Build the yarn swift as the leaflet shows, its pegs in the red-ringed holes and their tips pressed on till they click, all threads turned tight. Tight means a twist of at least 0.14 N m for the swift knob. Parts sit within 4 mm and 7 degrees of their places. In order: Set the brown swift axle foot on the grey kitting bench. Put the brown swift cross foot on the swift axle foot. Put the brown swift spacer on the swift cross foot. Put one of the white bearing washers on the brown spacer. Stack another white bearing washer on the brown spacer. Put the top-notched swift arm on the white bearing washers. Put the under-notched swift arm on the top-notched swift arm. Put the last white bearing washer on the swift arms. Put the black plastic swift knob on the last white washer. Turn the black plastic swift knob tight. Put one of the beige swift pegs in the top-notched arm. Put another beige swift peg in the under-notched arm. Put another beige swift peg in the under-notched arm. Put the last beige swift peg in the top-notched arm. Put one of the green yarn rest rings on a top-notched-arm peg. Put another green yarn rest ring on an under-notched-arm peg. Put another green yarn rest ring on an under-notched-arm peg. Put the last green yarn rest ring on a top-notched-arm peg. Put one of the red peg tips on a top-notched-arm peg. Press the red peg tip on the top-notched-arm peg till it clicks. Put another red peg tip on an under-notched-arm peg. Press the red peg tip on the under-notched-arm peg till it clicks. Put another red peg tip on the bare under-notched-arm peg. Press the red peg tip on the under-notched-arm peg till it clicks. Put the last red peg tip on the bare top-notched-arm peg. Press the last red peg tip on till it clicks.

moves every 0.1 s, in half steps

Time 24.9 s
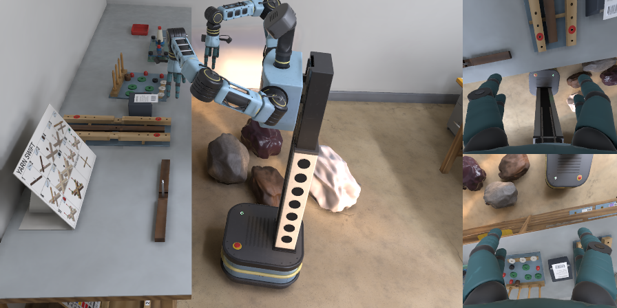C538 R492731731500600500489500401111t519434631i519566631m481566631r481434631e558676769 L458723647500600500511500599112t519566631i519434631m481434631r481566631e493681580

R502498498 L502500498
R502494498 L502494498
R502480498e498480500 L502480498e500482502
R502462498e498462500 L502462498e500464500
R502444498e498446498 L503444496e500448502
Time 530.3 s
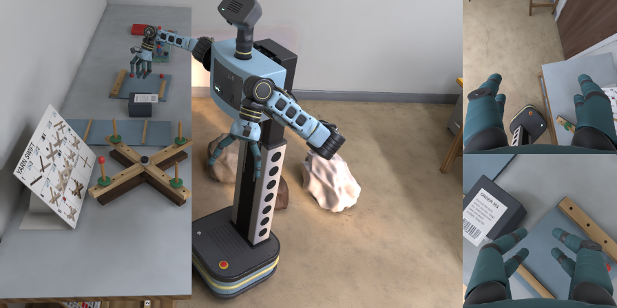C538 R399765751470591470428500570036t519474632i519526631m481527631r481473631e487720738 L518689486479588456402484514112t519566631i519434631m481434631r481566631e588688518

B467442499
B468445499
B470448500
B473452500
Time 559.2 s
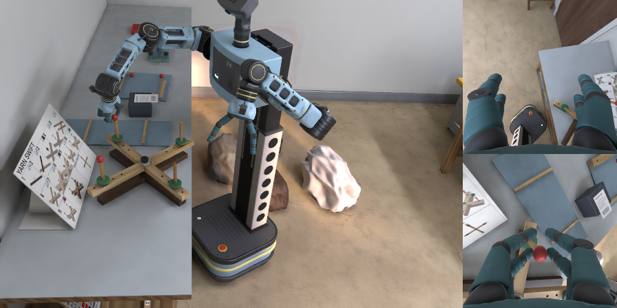C538 R395745620487589544549467581010t519489631i519515631m481518632r481482632e428679666 L516689509479588457402484514112t519566631i519434631m481434631r481566631e586688545

Rt500506500i500495500
Rt500506500i500495500
Ri500495500
Ri500495500
Ri500495500
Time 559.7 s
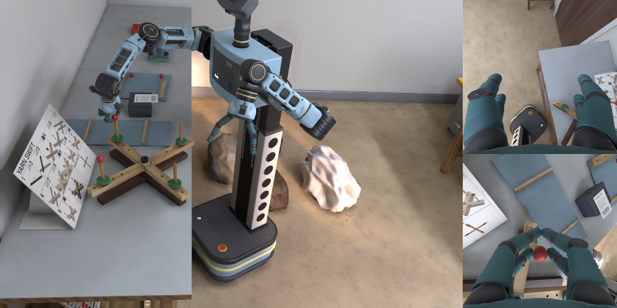C538 R395745620487589544549467581000t519495632i519509632m481519632r481482631e428679666 L516689509479588457402484514112t519566631i519434631m481434631r481566631e586688545

Rt500502499m500498499r500502499
Rt500505498i500495497m500493498r500507498
Rr500506498
hold
Ri500495498
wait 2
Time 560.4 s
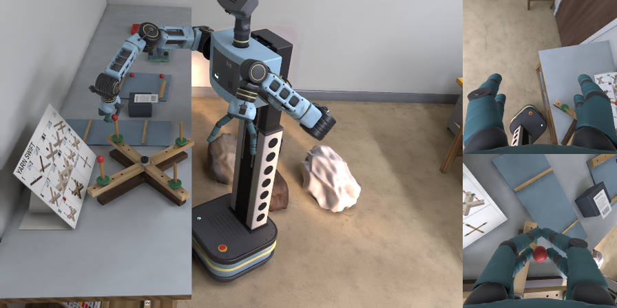C538 R395745620487589544549467581000t519496631i519509631m481517631r481482631e428679666 L516689509479588457402484514112t519566631i519434631m481434631r481566631e586688545

R503498505496500501500
R503498505493500503500
R503498507491500504500t500503498i500495498
R501498506491500506500
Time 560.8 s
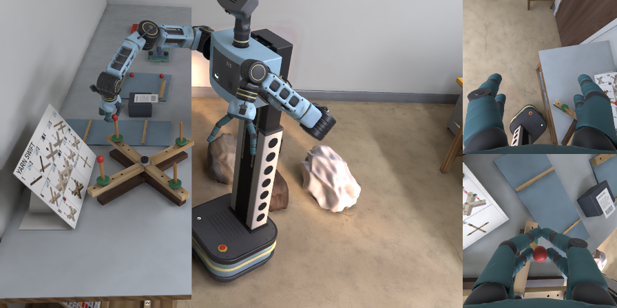C538 R395745620485590541549471582000t519496631i519509631m481517631r481482631e427678668 L516689509479588457402484514112t519566631i519434631m481434631r481566631e586688545

R501498504491500506500
R503500505491500506500t500502499i500496498
R503500505491500504500
R503498505491500504500
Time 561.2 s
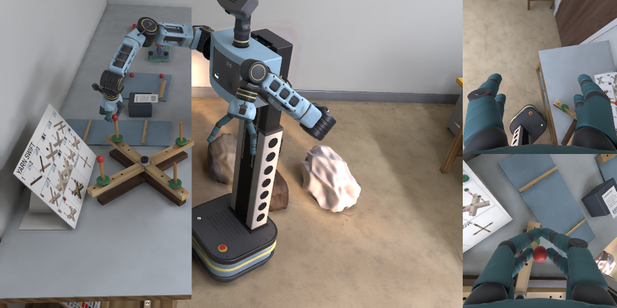C538 R395745620482591537550477583000t519496631i519509631m481517631r481482631e425676671 L516689509479588457402484514112t519566631i519434631m481434631r481566631e586688545

R501498506491500504500
R501498506491500504500
R501500506491500504500
R501498504491500506500
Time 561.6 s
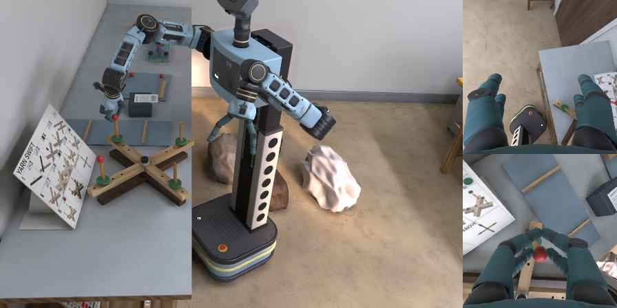C538 R395745620479592532550482584000t519496631i519509631m481517631r481482631e424674675 L516689509479588457402484514112t519566631i519434631m481434631r481566631e586688545

R503498505491500506500
R503498505491500506500
R503500505491500504500
R501500506491500504500
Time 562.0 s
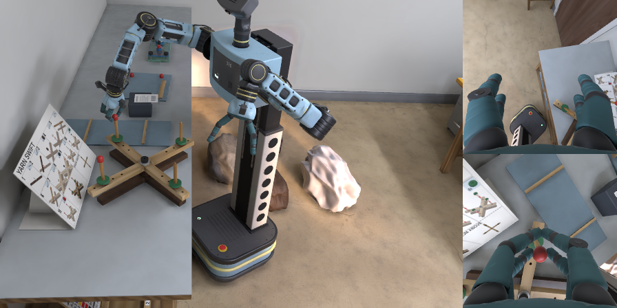C538 R395745620476593528551488585000t519496631i519509631m481517631r481482631e424672678 L516689509479588457402484514112t519566631i519434631m481434631r481566631e586688545

R501500506491500504500
R501498506491500504500i500497498
R501498504491500504500
R503500505491500504500
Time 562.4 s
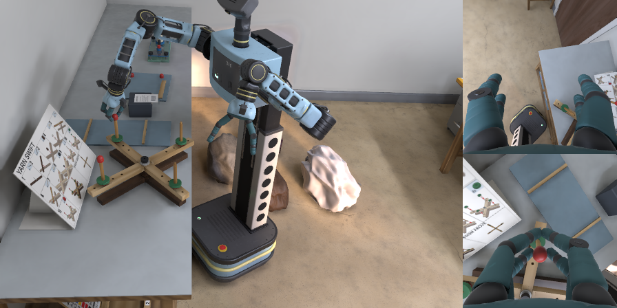C538 R395745621474594522551494586000t519496631i519509630m481517631r481482631e423671681 L516689509479588457402484514112t519566631i519434631m481434631r481566631e586688545

R503500505491500506500t500502499
R503500505491500506500
R501498506491500506500
R501498504491500504500
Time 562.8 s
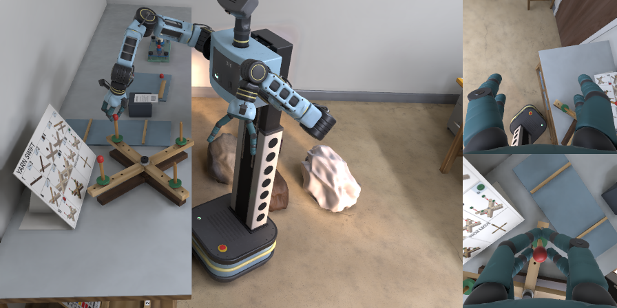C538 R396745621470594517551500586000t519496631i519509630m481517631r481482631e422670684 L516689509479588457402484514112t519566631i519434631m481434631r481566631e586688545

hold
hold
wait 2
Rt500499499i500498499m500496498r500504498
Rt500490500i500506500m500501499r500499499
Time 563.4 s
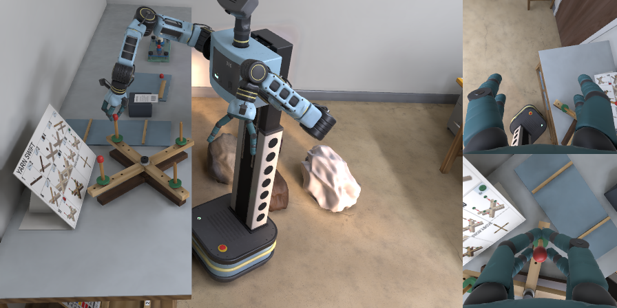C538 R396745621470594516551502586000t519496631i519509630m481517631r481482631e422670685 L516689509479588457402484514112t519566631i519434631m481434631r481566631e586688545

R501500504t500480501i500515501m500506500r500494500
Rt500479501i500517501m500508500r500492500
hold
hold
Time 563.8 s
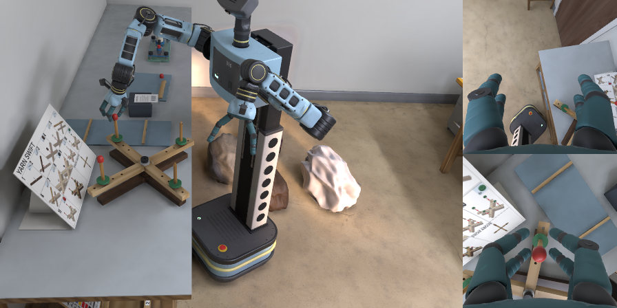C538 R396745621470594516551502586032t519475631i519524631m481524631r481476631e422670685 L516689509479588457402484514112t519566631i519434631m481434631r481566631e586688545

Rt500498500
Ri500501500
R500506502499500496500t500501500i500499500
R499518504496500491500i500499500
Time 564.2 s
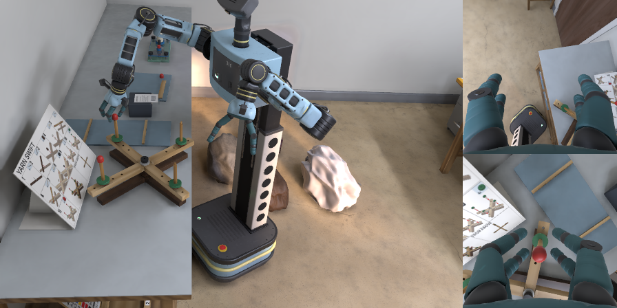C538 R396745621471594516551502586036t519474631i519526631m481526631r481474631e422670685 L516689509479588457402484514112t519566631i519434631m481434631r481566631e586688545

R499530504493500484500
R497536505489500482500
R497540505488500479500
R497544505488498477500
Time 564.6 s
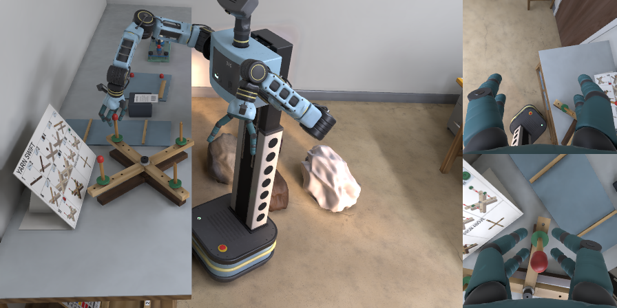C538 R395752621481598510551501586035t519474631i519526631m481526631r481474631e420674687 L516689509479588457402484514112t519566631i519434631m481434631r481566631e586688545

R499544506490498480500
R499542504493498486500
R500538502496500491500t500506500i500495500m500496500r500504500
R500536502
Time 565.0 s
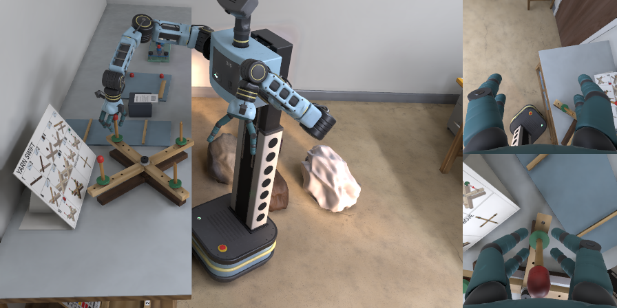C538 R395759621489599507551500586031t519477631i519524631m481524631r481475631e419679689 L516689509479588457402484514112t519566631i519434631m481434631r481566631e586689545

R502528502t500506500i500495500m500496500r500504500
R501518504t500506500i500495500m500496500r500504500
R501508504t500506500i500495500m500496500r500504500
Rt500506500i500495500m500496500r500504500
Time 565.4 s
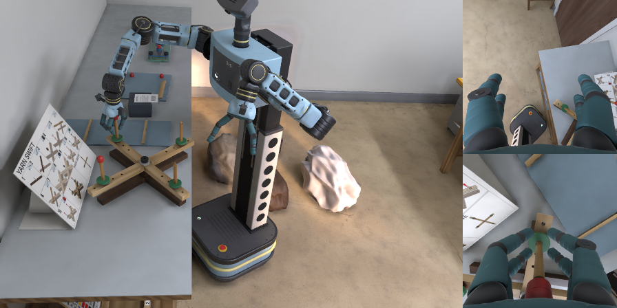C538 R395762621490599506551500586018t519484631i519518631m481520631r481480631e418681688 L516689509479588457402484514112t519566631i519434631m481434631r481566631e586689545

Rt500506500i500495500m500496501r500504501
Rt500506500i500495500m500496501r500504501
Rt500506500i500495500m500496500r500504500
Rt500506500i500495500m500494500r500506500
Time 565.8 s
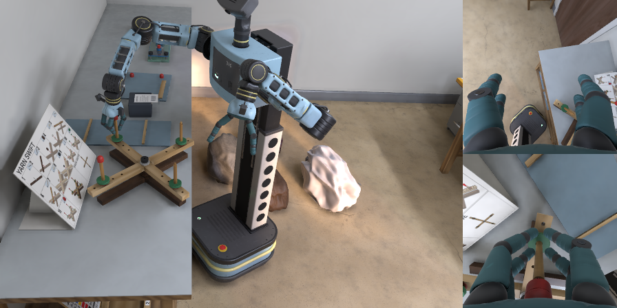C538 R395762621490599506551500586005t519491631i519513631m481515631r481484631e418681688 L516689509479588457402484514112t519566631i519434631m481434631r481566631e586689545

Rt500506500i500495500m500494500r500506500
Ri500495500m500494500r500505500
Ri500495500m500499500r500500499
Ri500495500m500500499r500500499
R500500502t500504498i500495498m500493497r500507497
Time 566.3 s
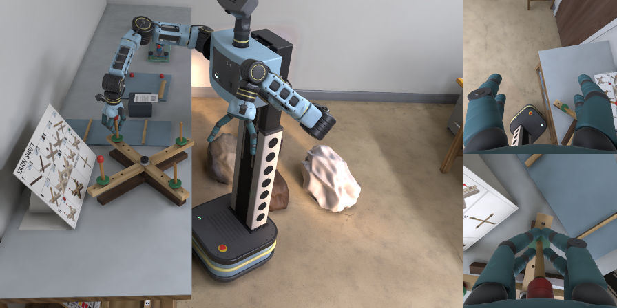C538 R395762621490599506551500586000t519495632i519508632m481513632r481486632e418681688 L516689509479588457402484514112t519566631i519434631m481434631r481566631e586689545

R499504504496500499500i500495497m500492497r500509497
R497510505495500497500t500505498r500508498
R496514507493500495500
R494516509493500493500e497510505
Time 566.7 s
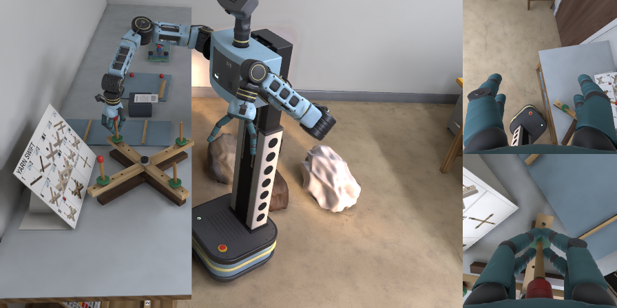C538 R395763621491600504551501586000t519496631i519509631m481512631r481487631e418682689 L516689509479588457402484514112t519566631i519434631m481434631r481566631e586689545

R494516509493500493500e497510505
R496516507493500493500e497512505
R499518506493500495500e497512505
R499518506t500503498i500495498
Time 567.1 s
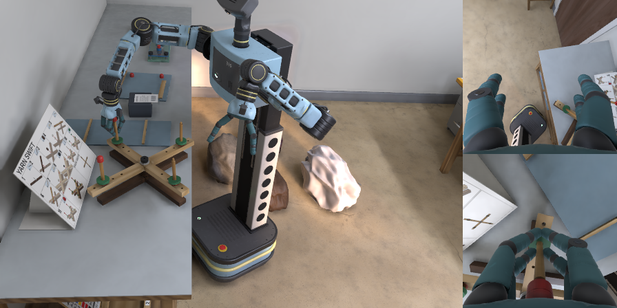C538 R394766622495600501551502586000t519496631i519509631m481512631r481487632e417684691 L516689509479588457402484514112t519566631i519434631m481434631r481566631e586689545

R499520504
R502520502500500500500i500496498
R502516502
Rt500502499
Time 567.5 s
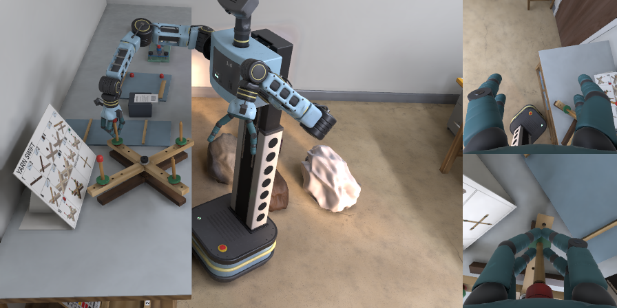C538 R394768622496600499551503586000t519496631i519509631m481512631r481487632e417685691 L516689509479588457402484514112t519566631i519434631m481434631r481566631e586688545

hold
hold
R502516502
R502524502500500498500
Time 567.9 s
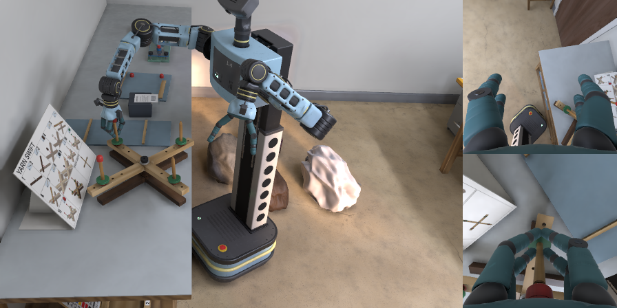C538 R394768622496600499551503586000t519496631i519509631m481512631r481487632e417685691 L516689509479588457402484514112t519566631i519434631m481434631r481566631e586688545

R502528502499500496500
R501530504
R499528504
R499522504
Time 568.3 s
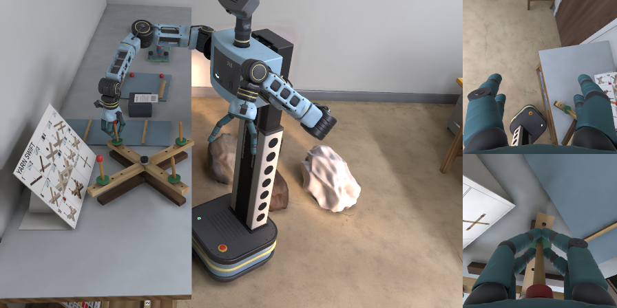C538 R394770622498600498551503586000t519496631i519509631m481512631r481487632e417687691 L516689509479588457402484514112t519566631i519434631m481434631r481566631e586688545

hold
hold
R499504504t500500499i500499499m500495498r500505498
R499488504503500505500t500490500i500507500m500502499r500498499
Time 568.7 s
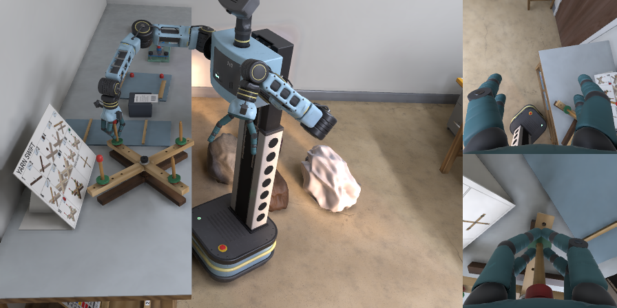C538 R394770622498600498551503586000t519495631i519509631m481512631r481487632e417687691 L516689509479588457402484514112t519566631i519434631m481434631r481566631e586688545

R502478502507500507500t500481501i500515501m500511500r500490500
R504470499510500512500t500479501i500517501m500513500r500488500
R509464498512500513500i500513500m500512500r500489500
R511462496512500513500m500507500
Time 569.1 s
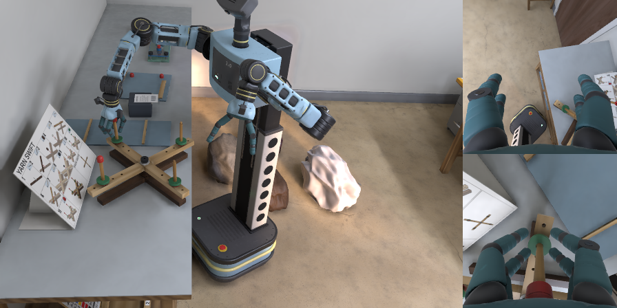C538 R395765622492600503551501586034t519474632i519525631m481524631r481476631e418683690 L516689509479588457402484514112t519566631i519434631m481434631r481566631e586689545

R509458498m500503500r500497500
R506458499t500500499i500501500r500499500
R502468502t500501500i500499500
Rt500501500i500499500
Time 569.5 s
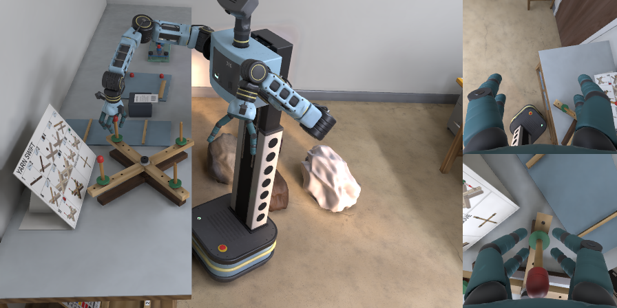C538 R395759621490599506551500586036t519474631i519526631m481526631r481474631e418680689 L516689509479588457402484514112t519566631i519434631m481434631r481566631e586688545

hold
hold
hold
R500468502
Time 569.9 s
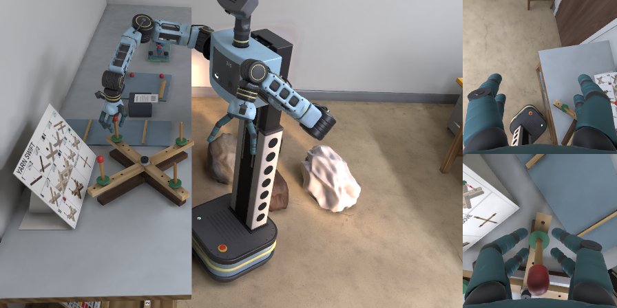C538 R395759621490599506551500586035t519474631i519526631m481526631r481474631e419679689 L516689509479588457402484514112t519566631i519434631m481434631r481566631e586689545

R500436502
R500400502
R502380511t500499500i500501500m500501500r500499500
R501382535502508500500e511446535
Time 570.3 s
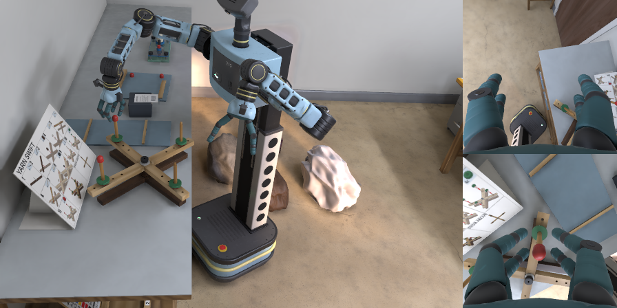C538 R395743622490599506551501586036t519474631i519526631m481526631r481474631e419674691 L516689509479588457402484514112t519566631i519434631m481434631r481566631e586689545

R499400567502516500500
R497444599502526498500
R496484626504532499500
R495514638504536499500
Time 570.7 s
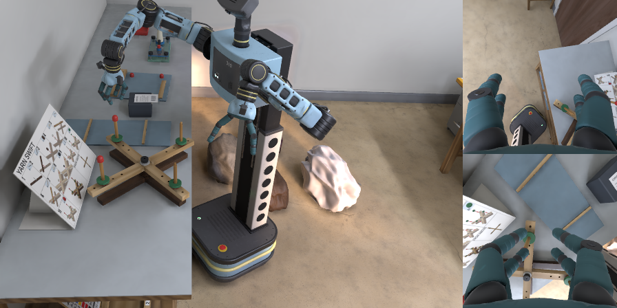C538 R395734637490599508563500578037t519473631i519526631m481526631r481473631e421668704 L516689509479588457402484514112t519566631i519434631m481434631r481566631e586688545

R496528642504538499500
R498534642504538499500
R498536642504538499500
R498534642504538499500e528552614
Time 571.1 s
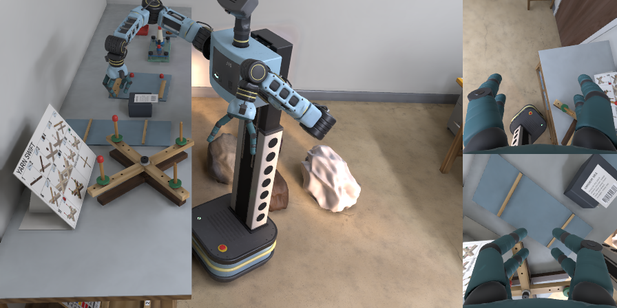C538 R394739660493599511578499563037t519473631i519526631m481526631r481473631e423672724 L516689509479588457402484514112t519566631i519434631m481434631r481566631e586688545

R500536643505540497500e535566611
R504538644507542497500e543570604
R510538643507544497500
R520538636509546498500
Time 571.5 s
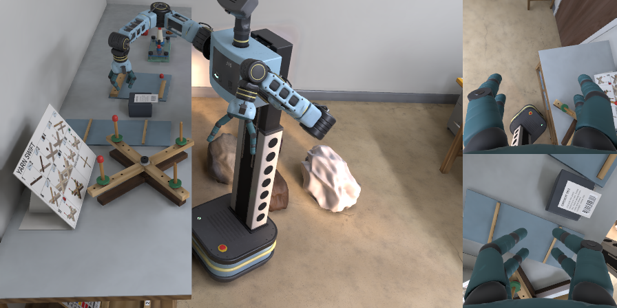C538 R395744684497599515591496542037t519473631i519526631m481526631r481473631e430683742 L516689509479588457402484514112t519566631i519434631m481434631r481566631e586688545

R529540630509548498500
R539540620509548498500
R546540609509550498500
R554538598511550498500
